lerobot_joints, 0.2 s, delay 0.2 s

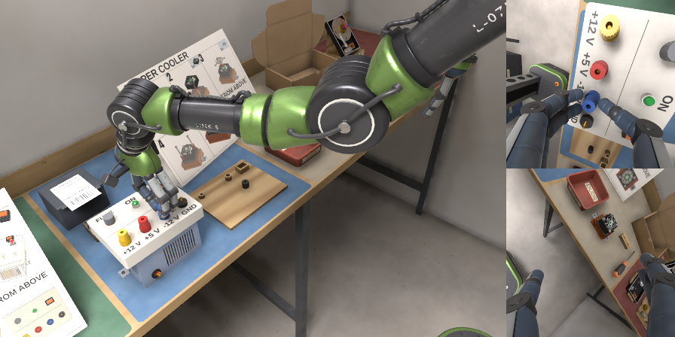R joints -14 -3 116 20 -113 31, 491 -79 217, 57 14 -81, 80 -30 51, 126, tips 0 -75 146, 12 74 147, -12 74 147. L joints 36 37 52 9 -63 159, 580 576 144, -22 -7 -97, 93 29 -23, 20, tips 0 19 145, 12 -18 146, -12 -18 147. Torso joints 826. Base. Camera -30 727 703, 66 -41 -63, -57 -82 -7
{"right_j1.pos": -14.4, "right_j2.pos": -2.7, "right_j3.pos": 116.5, "right_j4.pos": 19.9, "right_j5.pos": -112.5, "right_j6.pos": 31.4, "right_grip.pos": 100, "right_thumb_x.pos": 0.0, "right_thumb_y.pos": -74.9, "right_thumb_z.pos": 145.6, "right_index_x.pos": 11.5, "right_index_y.pos": 73.7, "right_index_z.pos": 146.7, "right_middle_x.pos": -11.5, "right_middle_y.pos": 73.7, "right_middle_z.pos": 146.7, "left_j1.pos": 36.0, "left_j2.pos": 36.5, "left_j3.pos": 51.6, "left_j4.pos": 9.4, "left_j5.pos": -62.8, "left_j6.pos": 159.2, "left_grip.pos": 16, "left_thumb_x.pos": 0.0, "left_thumb_y.pos": 19.1, "left_thumb_z.pos": 145.2, "left_index_x.pos": 11.5, "left_index_y.pos": -18.1, "left_index_z.pos": 146.4, "left_middle_x.pos": -11.5, "left_middle_y.pos": -18.0, "left_middle_z.pos": 146.5, "t1.pos": 825.7, "forward.pos": 0.0, "left.pos": 0.0, "turn_left.pos": 0.0}

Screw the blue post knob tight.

{"right_j1.pos": -14.4, "right_j2.pos": -2.7, "right_j3.pos": 116.5, "right_j4.pos": 19.9, "right_j5.pos": -112.5, "right_j6.pos": 31.4, "right_grip.pos": 100, "right_thumb_x.pos": 0.0, "right_thumb_y.pos": -74.8, "right_thumb_z.pos": 145.6, "right_index_x.pos": 11.5, "right_index_y.pos": 73.6, "right_index_z.pos": 146.8, "right_middle_x.pos": -11.5, "right_middle_y.pos": 73.6, "right_middle_z.pos": 146.8, "left_j1.pos": 35.6, "left_j2.pos": 36.2, "left_j3.pos": 52.0, "left_j4.pos": 5.9, "left_j5.pos": -61.4, "left_j6.pos": 166.7, "left_grip.pos": 16, "left_thumb_x.pos": 0.0, "left_thumb_y.pos": 18.4, "left_thumb_z.pos": 145.2, "left_index_x.pos": 11.5, "left_index_y.pos": -18.2, "left_index_z.pos": 146.3, "left_middle_x.pos": -11.5, "left_middle_y.pos": -18.1, "left_middle_z.pos": 146.5, "t1.pos": 825.7, "forward.pos": 0.1, "left.pos": 0.0, "turn_left.pos": 0.0}
